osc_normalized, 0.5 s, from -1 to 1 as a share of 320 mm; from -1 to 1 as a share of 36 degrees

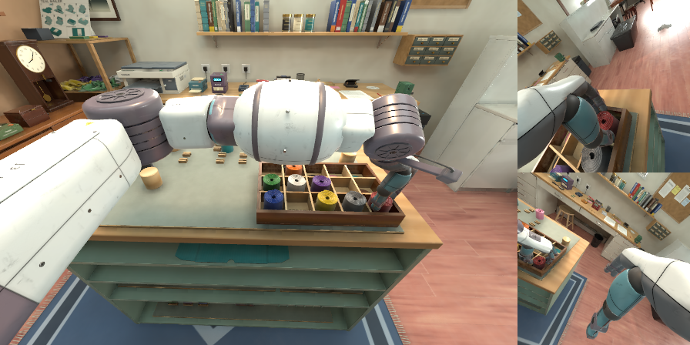R 511 -557 336, 0 0 -100, 100 0 0, 119, tips 21 -14 152, 30 130 154, 6 130 155. L 637 -293 78, 2 -2 -100, -67 74 -3, 47, tips 22 -22 153, 29 -89 155, 6 -90 154. Base. Head 4 38. Camera 261 6 432, 79 6 -61, 7 -100 0

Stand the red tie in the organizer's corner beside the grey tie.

[0.000, 0.000, 0.000, 0.000, 0.000, 0.000, -1.00, 0.000, 0.000, 0.000, 0.000, 0.000, 0.000, 0.000, 0.000, 0.000, 0.000, 0.000, 0.000, 0.000, 0.000, 0.000, 0.18, -0.001, 0.023, 0.002, 0.001, -0.020, 0.002, 0.000, -0.007, 0.001, 0.000, 0.000, 0.000, 0.000, 0.000]
